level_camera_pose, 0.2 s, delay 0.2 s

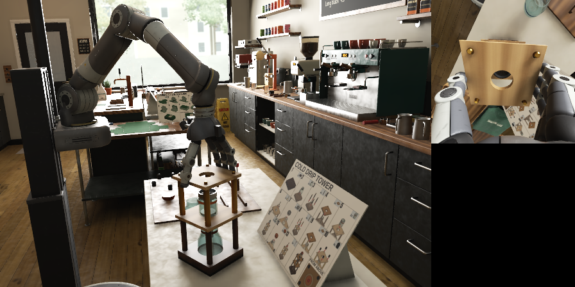R -41 356 1052, 1 100 1, 71 -1 71, 146, tips 0 -89 177, 30 83 181, 0 81 179, -30 81 179. Base. Camera 1427, -1 25 97, 100 4 0
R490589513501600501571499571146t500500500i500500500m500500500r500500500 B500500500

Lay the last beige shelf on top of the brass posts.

R490591513501600501571499571131t500509503i500499500m500493502r500494502
